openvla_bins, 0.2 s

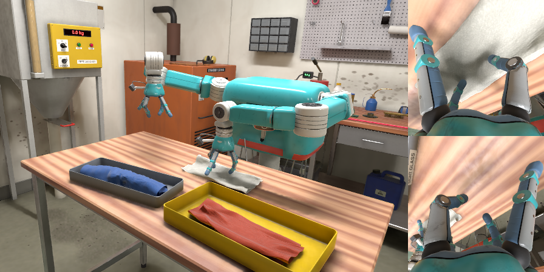R -206 -92 1230, -4 96 28, 61 -20 77, 42, tips 0 -28 123, 93 0 112, 0 28 123, -92 0 112. L 66 118 1096, -4 96 28, -79 -20 58, 60, tips 0 37 123, 92 0 112, 0 -36 123, -97 0 108. Base. Camera 450, 4 -96 -28

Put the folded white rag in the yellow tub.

128 128 128 128 128 128 86 128 128 128 128 128 128 128 128 128 128 128 128 128 137 130 128 128 128 121 128 128 128 128 128 128 128 128 128 128 128 128 128 128 128
